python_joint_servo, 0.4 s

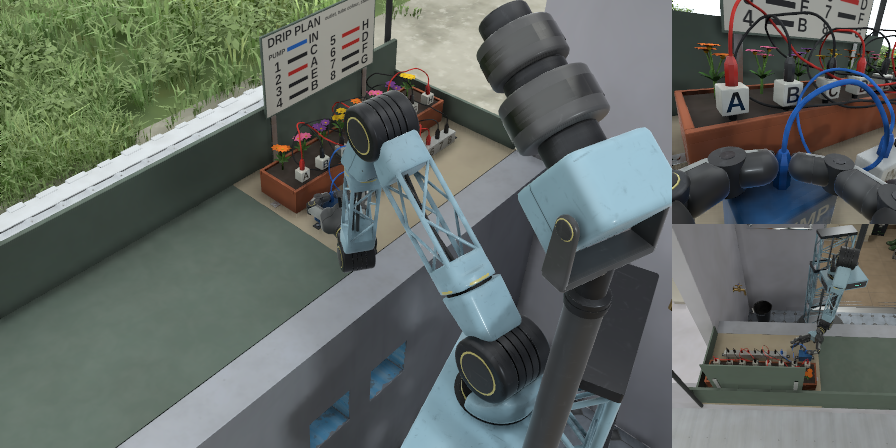R joints 26 47 -5 124 20 -75 89, 680 -464 994, 65 -75 -9, -75 -66 3, 7, tips 0 -17 157, 30 102 173, 0 13 159, -30 101 173. Torso joints 516. Camera -88 957 2276, 36 -67 -65, -88 -47 0
arm.servo_j([0.451, 0.817, -0.088, 2.169, 0.347, -1.309, 1.551])
arm.gripper.move(0.007)
arm.move_thumb(0.000, -0.017, 0.157)
arm.move_index(0.030, 0.102, 0.173)
arm.move_middle(0.000, 0.013, 0.159)
arm.move_ring(-0.030, 0.101, 0.173)
torso.move(0.516)

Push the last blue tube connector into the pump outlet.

arm.servo_j([0.449, 0.810, -0.087, 2.174, 0.349, -1.308, 1.549])
arm.gripper.move(0.025)
arm.move_thumb(0.000, -0.026, 0.159)
arm.move_index(0.030, 0.124, 0.157)
arm.move_middle(0.000, 0.023, 0.160)
arm.move_ring(-0.030, 0.124, 0.157)
